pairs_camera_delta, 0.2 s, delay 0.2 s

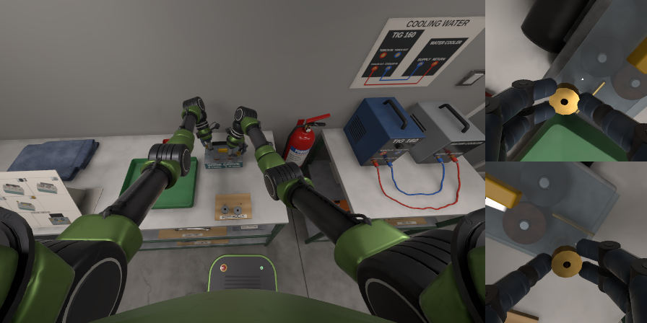R -23 -45 935, 8 48 87, 79 -57 24, 21, tips 0 -20 146, 12 18 147, -12 18 147. L -189 -84 959, -5 48 88, 54 75 -38, 17, tips 0 18 144, 12 -16 145, -12 -16 146. Base. Head 0 57. Camera 1724, 0 -54 -84

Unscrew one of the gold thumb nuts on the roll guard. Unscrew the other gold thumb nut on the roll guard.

R: position x=+0 y=+0 z=-1 rotation rx=-1.1 ry=-21.3 rz=-32.7 grip=-15 thumb thumb_x=+0 thumb_y=+5 thumb_z=-1 index index_x=+0 index_y=-1 index_z=+0 middle middle_x=+0 middle_y=+0 middle_z=+0 | L: position x=-1 y=-1 z=+0 rotation rx=+0.1 ry=+0.0 rz=+0.0 grip=-15 thumb thumb_x=+0 thumb_y=-15 thumb_z=-6 index index_x=+0 index_y=+10 index_z=-4 middle middle_x=+0 middle_y=+10 middle_z=-4 | base forward=+0 left=+0 turn_left=+0.0 | head pan=-0.1 tilt=-0.1
